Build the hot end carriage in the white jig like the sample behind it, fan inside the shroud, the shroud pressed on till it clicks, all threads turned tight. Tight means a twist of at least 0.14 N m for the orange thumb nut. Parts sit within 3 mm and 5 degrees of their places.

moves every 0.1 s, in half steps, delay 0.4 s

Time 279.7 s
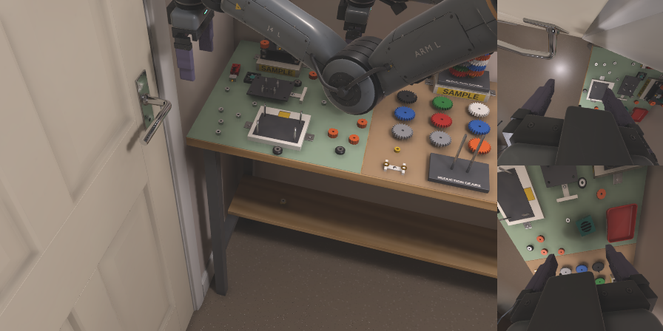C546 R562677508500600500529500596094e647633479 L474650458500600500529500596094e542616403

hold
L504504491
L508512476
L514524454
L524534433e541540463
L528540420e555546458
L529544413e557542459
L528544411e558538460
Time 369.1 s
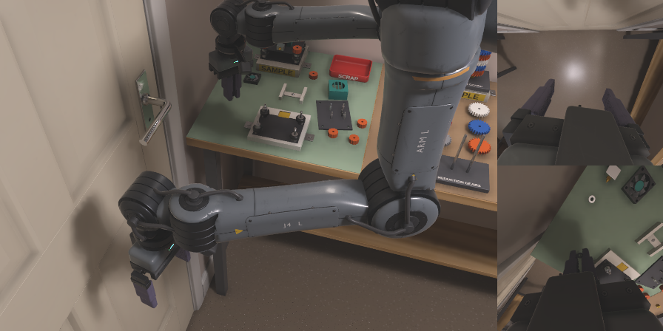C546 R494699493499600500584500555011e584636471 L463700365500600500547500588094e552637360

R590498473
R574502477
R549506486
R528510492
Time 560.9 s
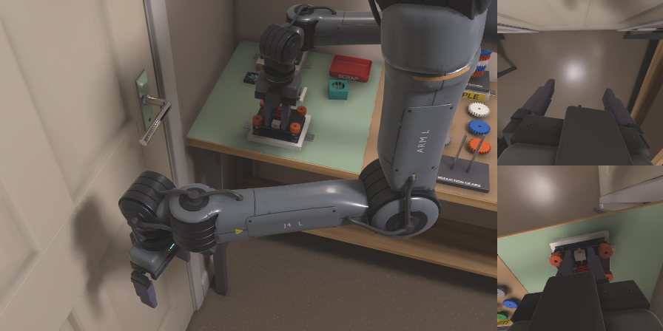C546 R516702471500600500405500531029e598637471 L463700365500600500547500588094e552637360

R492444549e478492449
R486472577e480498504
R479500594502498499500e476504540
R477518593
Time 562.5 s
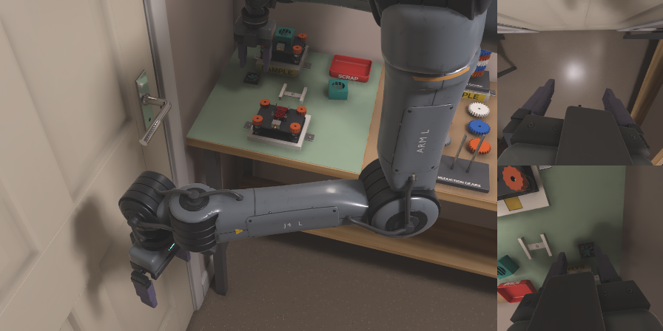C546 R503701527500600500404500528054e578630494 L463700365500600500547500588094e552637360

hold
hold
R500512500
R498526501
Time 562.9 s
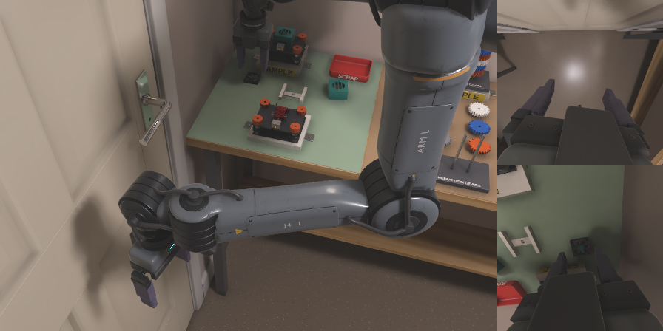C546 R502705531500600500404500528054e577629497 L463700365500600500547500588094e552637360

R499532503
R501532502
R502524499
R500516500
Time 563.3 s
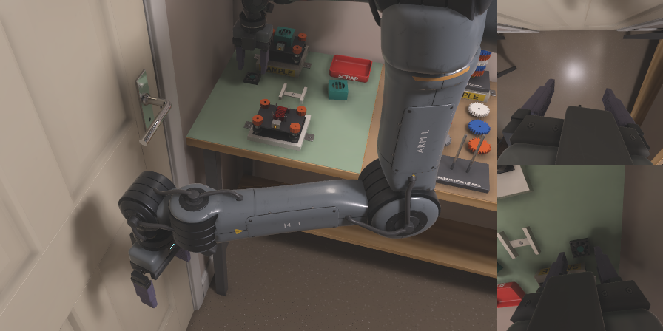C546 R502707531500600500404500528054e577628498 L463700365500600500547500588094e552637360

hold
hold
hold
R502500499500500500474
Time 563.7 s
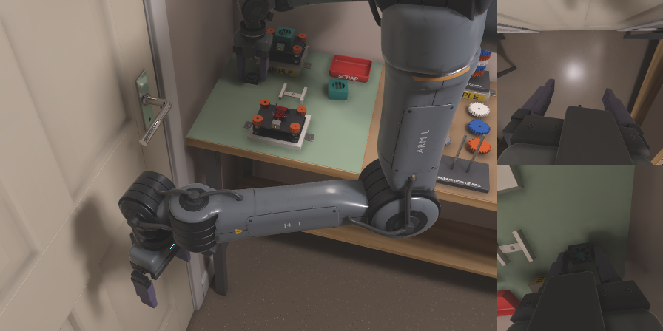C546 R502713531500600500404500528054e577627500 L463700365500600500547500588094e552637360

hold
R500500500
hold
hold
hold
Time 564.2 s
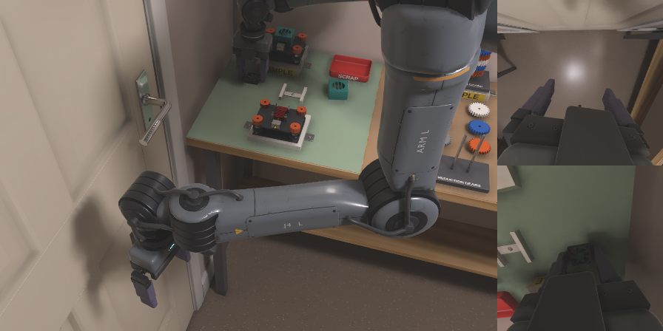C546 R502713531500600500404500528054e577627500 L463700365500600500547500588094e552637360

R501492497
R503476492
R507462471
R519458441
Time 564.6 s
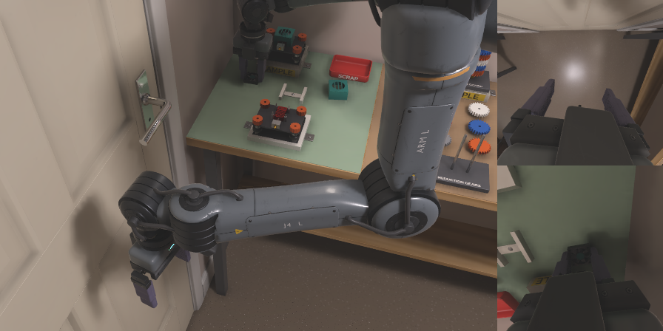C546 R502713531500600500404500528039e577627500 L463700365500600500547500588094e552637360

R527460418
R531464409
R531468405
R532470402499502498500
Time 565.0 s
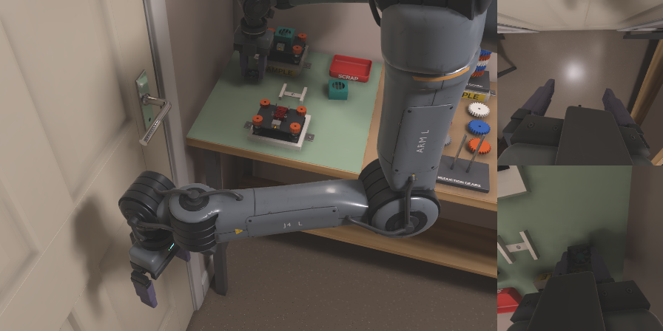C546 R503707527500600500404500528039e581631493 L463700365500600500547500588094e552637360

R532470402
R532470402
R530474410500500500500
R526484421
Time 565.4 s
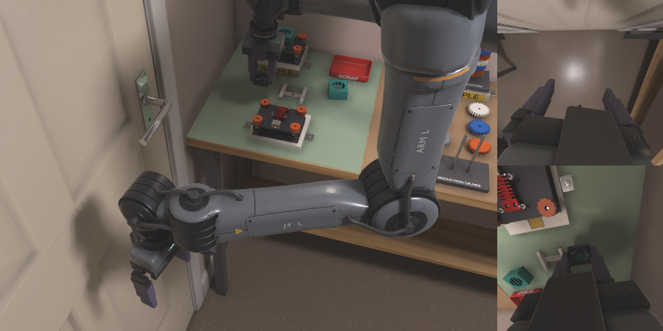C546 R510699507500600500404500529039e589636474 L463700365500600500547500588094e552637360

R519496442
R511508465
R503512485
R502508495
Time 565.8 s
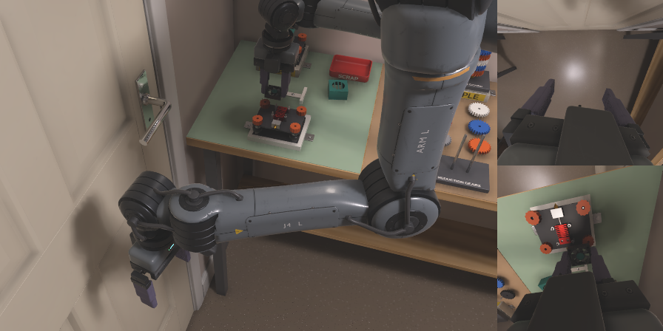C546 R517693487500600500404500530039e598637461 L463700364500600500547500588094e552637360

hold
hold
hold
R500504500500502500500
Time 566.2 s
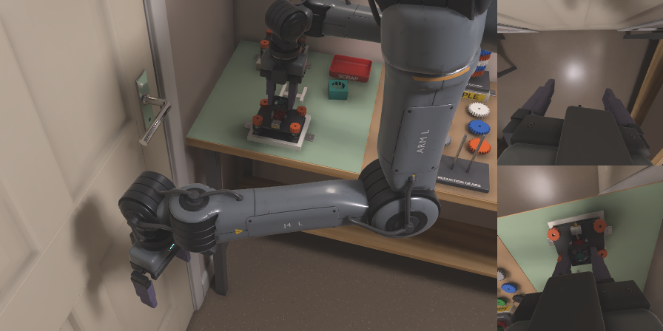C546 R519694480500600500404500530039e601637461 L463700365500600500547500588094e552637360

R501510502
R499514503500502500500
R498514501
R500514500
R500512500
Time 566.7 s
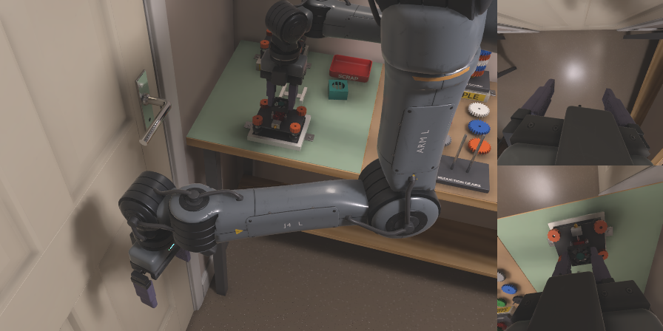C546 R519695480500600500405500530039e601637462 L463700365500600500547500588094e552637360

R500506500
hold
hold
R500502500500500500510
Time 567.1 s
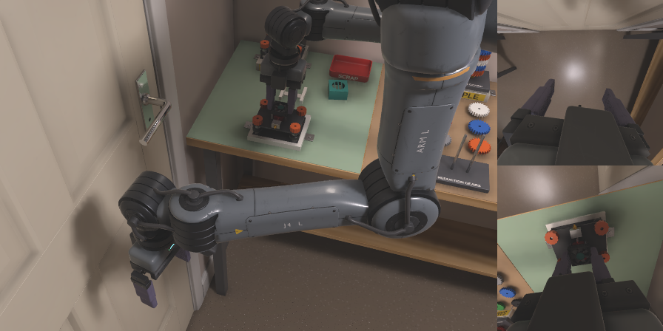C546 R519698480500600500405500531039e602637466 L463700365500600500547500588094e552637360

hold
hold
hold
R500496500
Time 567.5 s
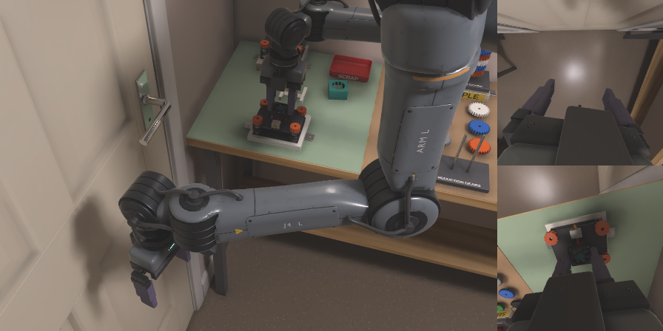C546 R519698480500600500405500531039e601637465 L463700365500600500547500588094e552637360

R501482502
R505470506500500500514
R530474527500494500500
R558486551500490500500
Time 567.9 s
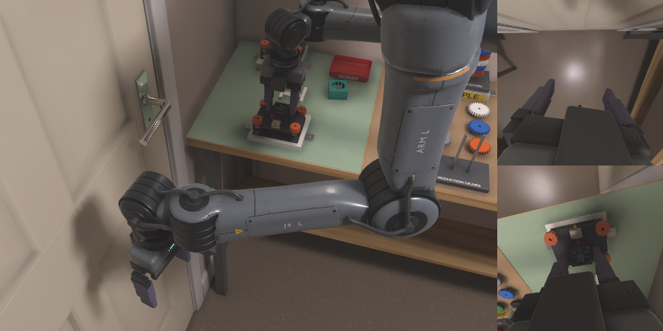C546 R519698480500600500405500531049e602637465 L463700365500600500547500588094e552637360

R573502566502488499500
R574514567502486499500
R573520570500486500500
R575522569500486500500
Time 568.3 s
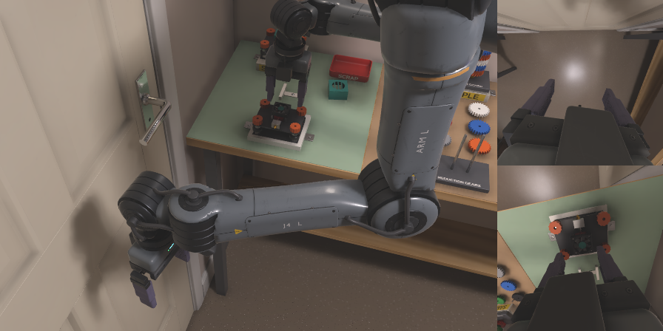C546 R526693486500600500404500527063e603637457 L463700365500600500547500588094e552637360

R574520567500488500500
R574520567500488500500
R565520559502490499500
R553518549502492499500
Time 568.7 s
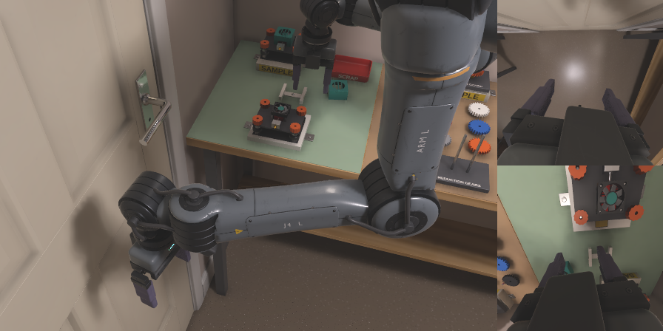C546 R540696499500600500402500518063e608636455 L463700365500600500547500588094e552637360

R536516533500494500500
R518514518500496500500
R508510507
hold
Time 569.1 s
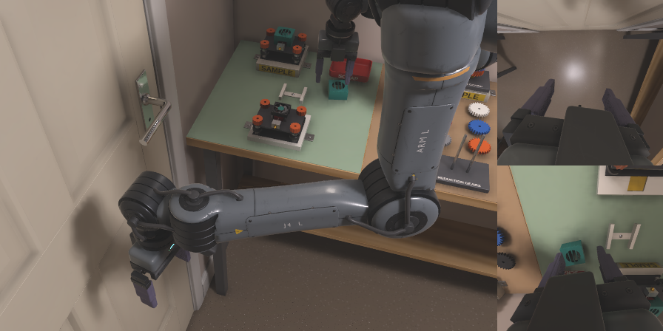C546 R557701514500600500400500509063e613636459 L463700365500600500547500588094e552637360

hold
hold
R498510501
R497524499500498500500
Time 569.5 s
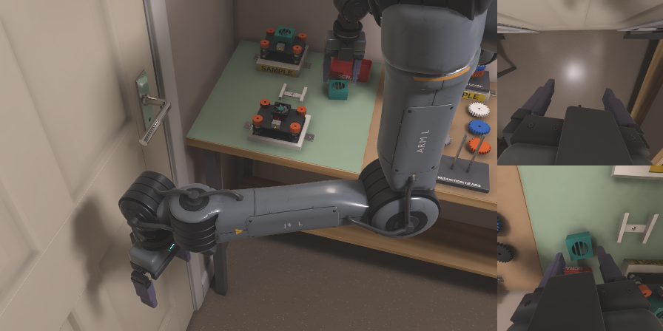C546 R559703516500600500400500507063e617636462 L463700365500600500547500588094e552637360

R502532499
R502532499500500500500
R500526500
R500516500500500500474
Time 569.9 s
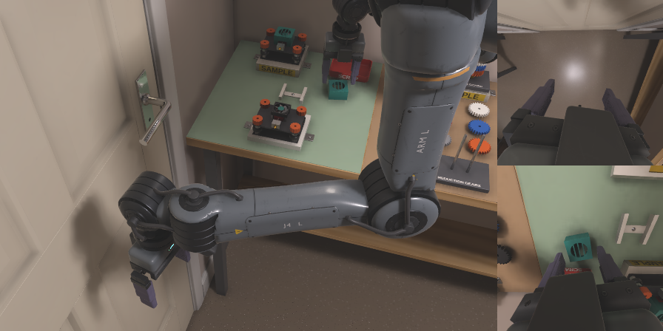C546 R559706516500600500400500506063e620635466 L463700365500600500547500588094e552637360

hold
R500502500
hold
hold
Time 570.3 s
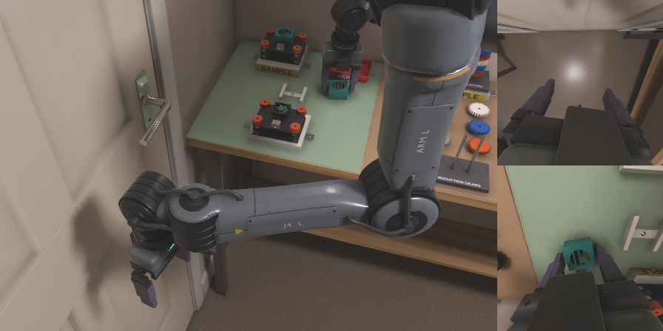C546 R559711516500600500400500506063e625634472 L463700365500600500547500588094e552637360

hold
R500496500
R497480499
R493462495500504500500
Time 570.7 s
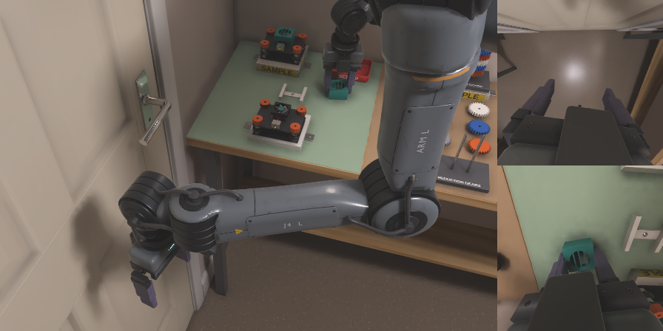C546 R559712516500600500400500506048e626634473 L463700365500600500547500588094e552637360

R484452486500528500500
R476452476500556500500
R468462469500580500500
R464472467499596498500
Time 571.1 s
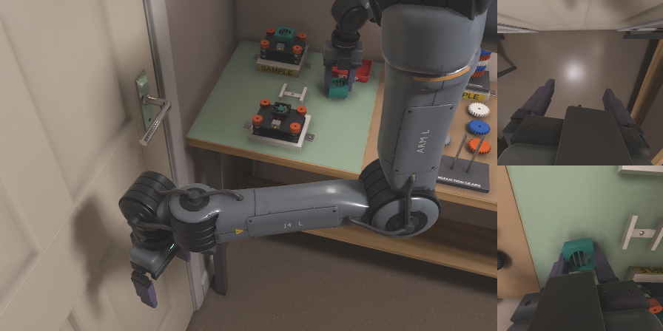C546 R558708516500600500400500507048e622635468 L463700365500600500547500588094e552637360

R463480463499602498500
R458486459500604500500
R456488460503604501500
R456488460500602500500
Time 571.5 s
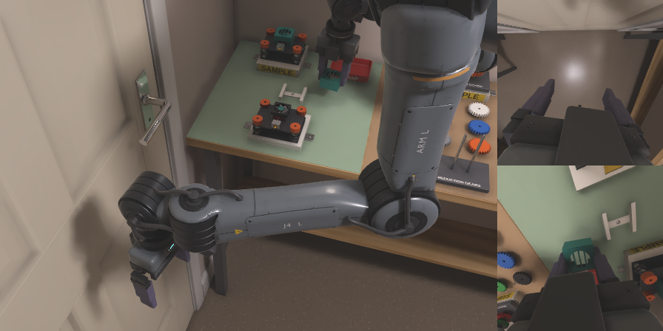C546 R552699510500600500420500560048e613635453 L463700365500600500547500588094e552637360

R457486461498602501500
R456486460501604502500
R458486459500604500500
R459488461500604500500
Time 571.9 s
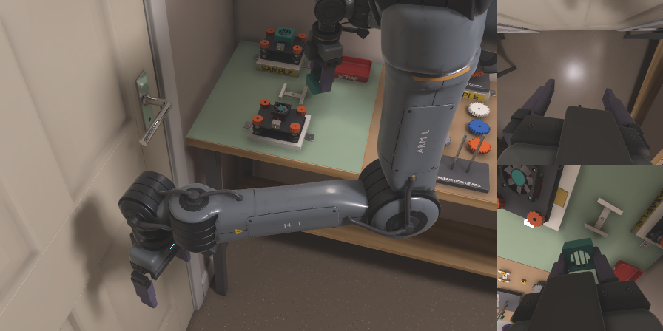C546 R543696501501600500487500599048e617635455 L463700365500600500547500588094e552637360

R455488458500604500500
R456488460500604500500
R453488457499604503500
R452490455499602503500
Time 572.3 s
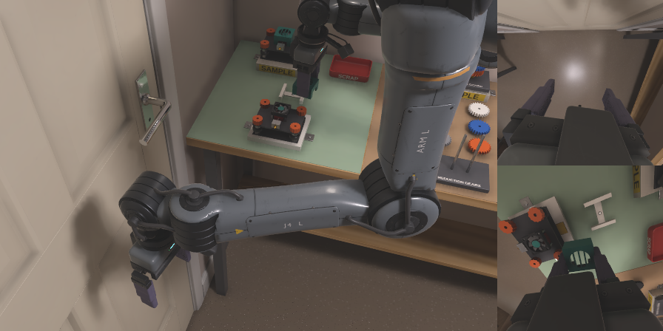C546 R533693492500600500562500579048e618635461 L463700365500600500547500588094e552637360

R463496463500592500500
R474502475500578500500
R486510487500550500500
R494514492500524500500
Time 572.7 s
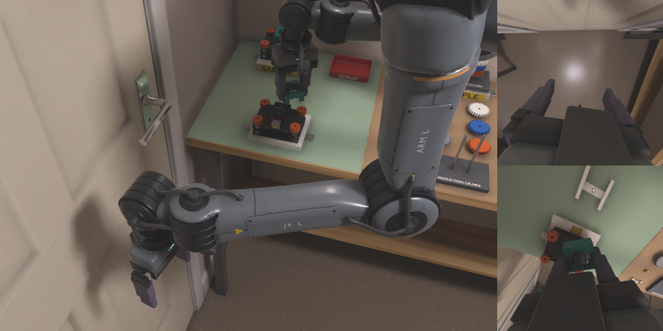C546 R524691483500600500598500521048e614636467 L463700365500600500547500588094e552637360

R495510496
hold
R501500502500500500500
hold
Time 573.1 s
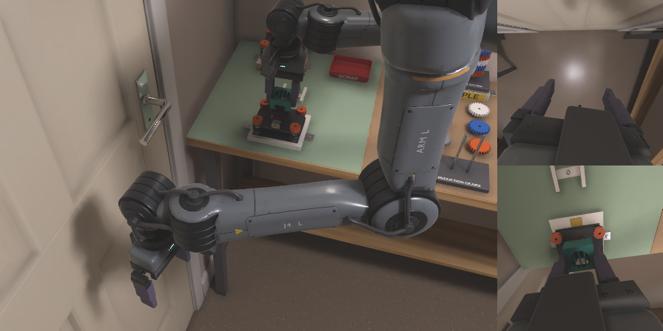C546 R519692478500600500596500471048e608637471 L463700365500600500547500588094e552637360

hold
hold
R500504500
R499510503
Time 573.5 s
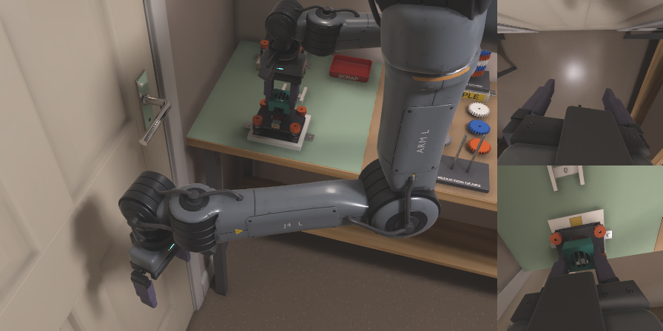C546 R519693478500600500596500471048e608637471 L463700365500600500547500588094e552637360

R501514502
R500518500500502500500
R500520500
R500520500
R500518500
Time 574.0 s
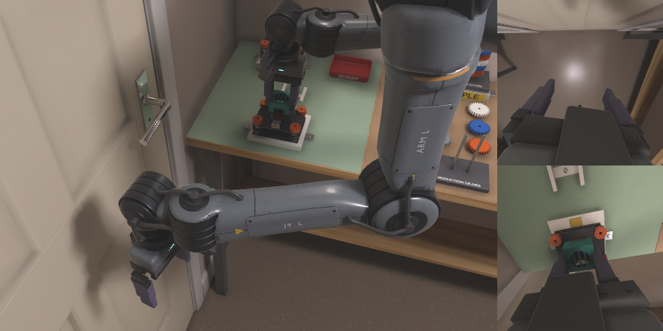C546 R519695479500600500596500471048e608637470 L463700365500600500547500588094e552637360

R500514500
R500512500
R500510500
hold
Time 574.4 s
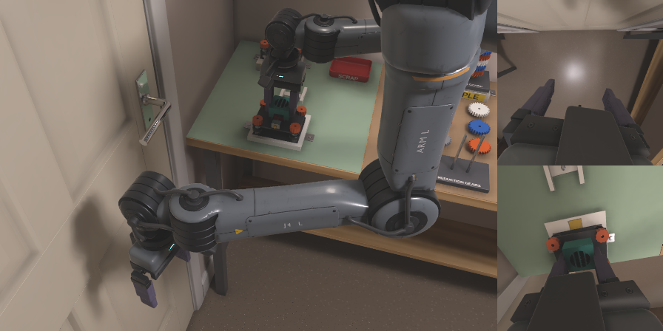C546 R519699479500600500595500470048e607637469 L463700365500600500547500588094e552637360

hold
R500510500
R502514499
R502518499
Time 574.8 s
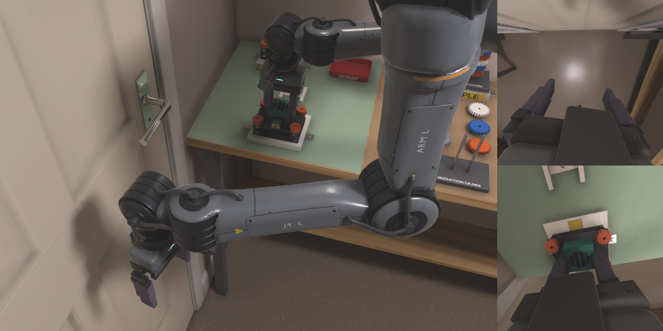C546 R519700479500600500595500470048e607637468 L463700365500600500547500588094e552637360

R502520499
R502522499
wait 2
R502520499
hold
R502522499
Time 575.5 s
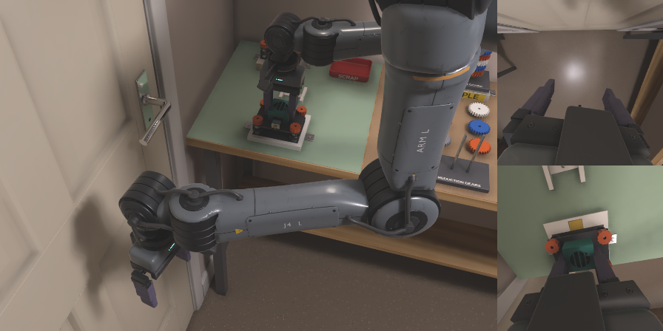C546 R518700479500600500595500470048e607637468 L463700365500600500547500588094e552637360

R502528499
hold
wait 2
R502512499
R502500499
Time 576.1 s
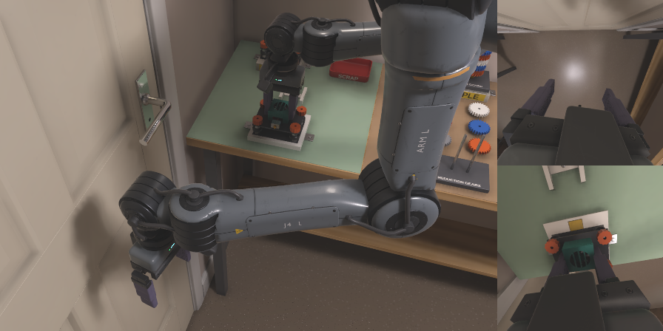C546 R518701479500600500595500470048e607637468 L463700365500600500547500588094e552637360

R502496499
R502494499
hold
hold
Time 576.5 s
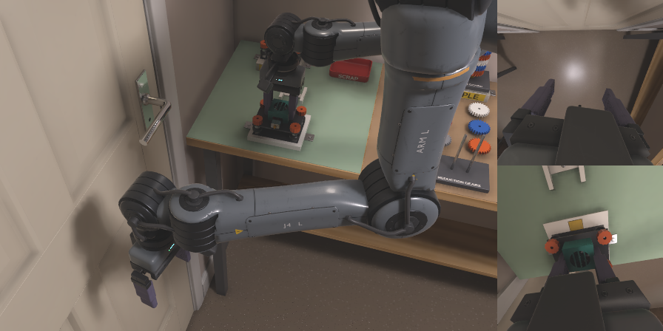C546 R519701479500600500595500470048e607637468 L463700365500600500547500588094e552637360

R500500500
R500504500500500500514
hold
hold
hold
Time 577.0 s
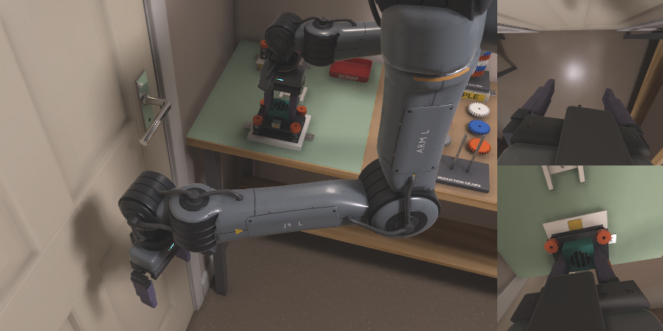C546 R519700479500600500595500470048e607637468 L463699365500600500547500588094e552637360

R500498500
R500484500
R500464500
R499436503
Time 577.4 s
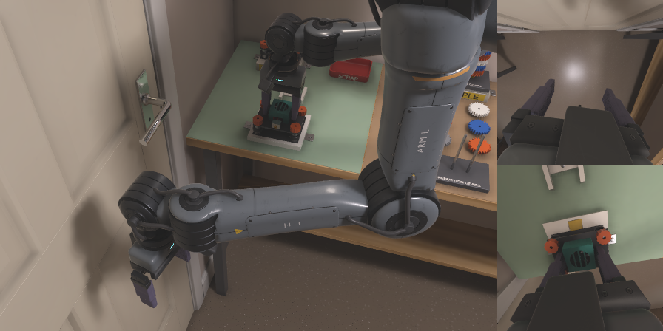C546 R519701479500600500595500470062e607637468 L463699365500600500547500588094e552637360

R498416501
R500414500
R502428499
R500448500
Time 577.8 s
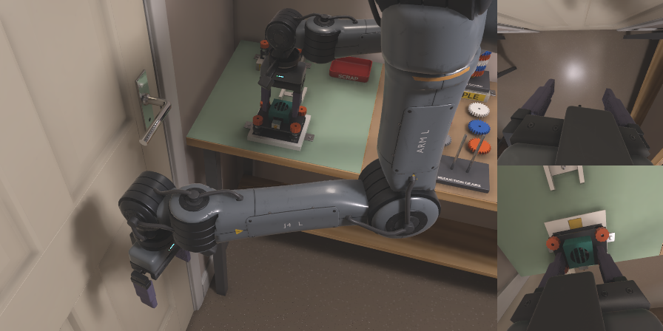C546 R519695479500600500595500470062e608637472 L463700365500600500547500588094e552637360

R500468500
R500484500
hold
hold
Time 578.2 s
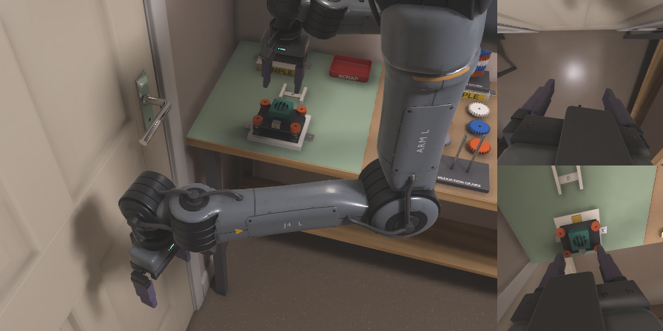C546 R519677479500600501595501470062e607637478 L463700365500600500547500588094e552637360

hold
hold
hold
hold
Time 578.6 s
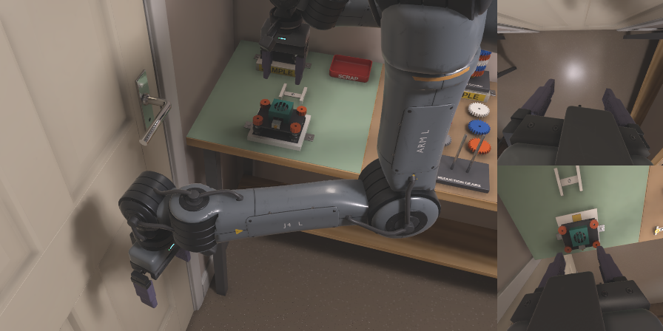C546 R519674479500600500595500470062e607636479 L463700365500600500547500588094e552637360

hold
hold
hold
hold
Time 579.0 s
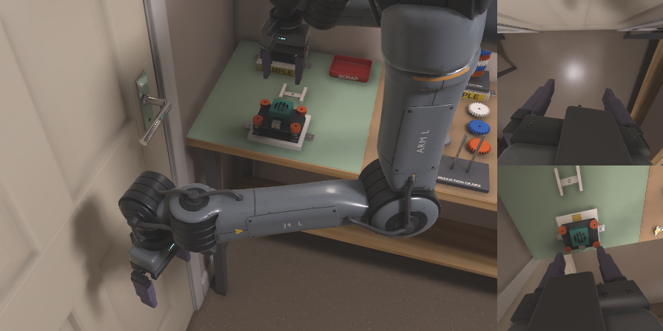C546 R519674479500600500595500470062e606636479 L463700365500600500547500588094e552637360

hold
hold
hold
hold
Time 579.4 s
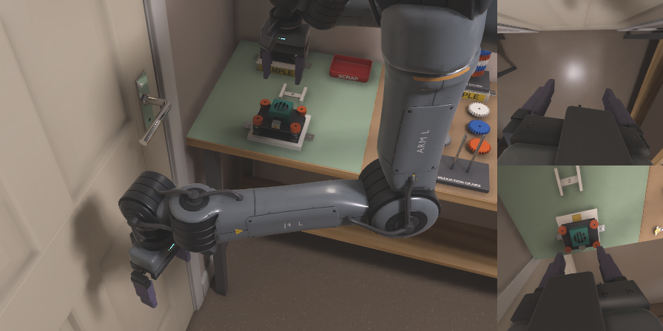C546 R519674479500600500595500470062e606636479 L463700365500600500547500588094e552637360

done
